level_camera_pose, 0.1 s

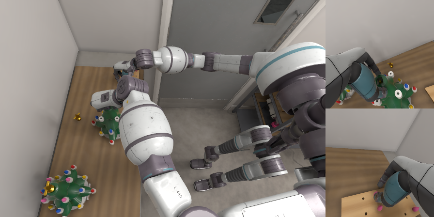R -154 911 640, -13 98 -17, -82 0 58, 8, tips 21 38 153, 23 78 156, 9 54 93. L -169 741 376, -1 99 14, 99 0 12, 23, tips 22 -28 153, 23 -86 155, 9 -55 79. Base. Camera 995, 9 88 46, 99 -10 0
R461728410487598483418500558008t500500500i500500500m500500500 L458685344499599514599500512023t500500500i500500500m500500500 B500500500

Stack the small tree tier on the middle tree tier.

R461727410487598483418500558008 L458688344498599514599500512007t502482497i502518495m500501501
